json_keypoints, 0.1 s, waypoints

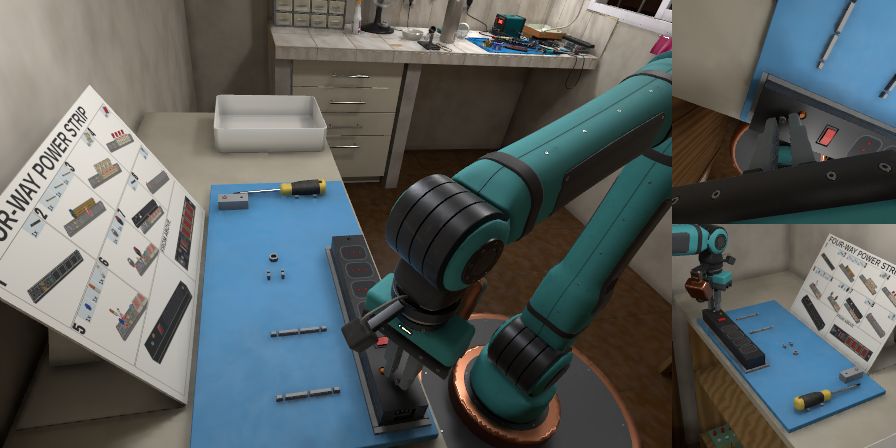R 460 220 74, 0 0 -100, 68 -74 0, 14. Camera 601 490 514, -12 -78 -61, -99 9 9
{"arm": {"points": [460.4, 220.1, 194.3, 448.7, 232.2, 74.3, 471.5, 207.5, 74.3]}}

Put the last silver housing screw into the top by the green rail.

{"arm": {"points": [496.9, 163.7, 203.1, 478.8, 168.5, 83.2, 513.9, 158.2, 83.1]}}
